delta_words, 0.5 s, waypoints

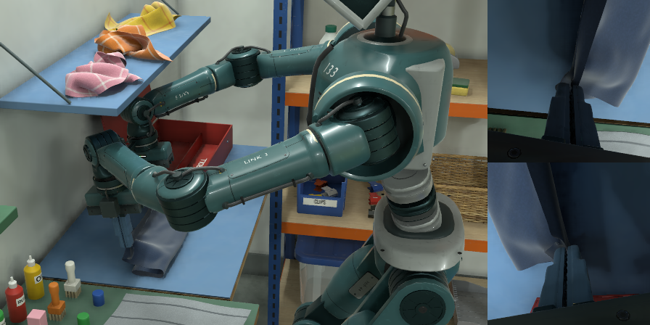R -207 737 1406, 15 99 -3, -97 15 17, 1. L -242 736 1197, 14 99 -3, 97 -15 -18, 2. Base. Camera 799, 0 42 91, 100 0 0

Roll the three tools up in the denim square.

R left 31 down 21 away 5 tipright 1 close 1 L left 31 down 20 away 5 tipright 1 open 4 B500500500
